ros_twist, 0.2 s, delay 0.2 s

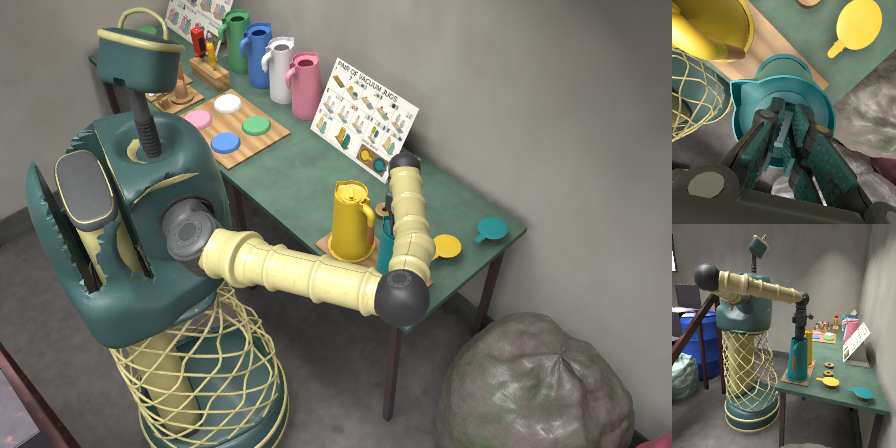R 625 -243 268, 1 1 -100, 65 -76 0, 11. Base. Camera -87 -1253 1665, 30 59 -75, 89 -46 -1

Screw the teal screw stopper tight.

twist: {linear: {x: 0.002, y: -0.001, z: 0.001}, angular: {x: -0.01, y: 0.00, z: 0.00}}
gripper: {position: 0.042}
cmd_vel: {linear: {x: 0.000, y: 0.000}, angular: {z: 0.00}}
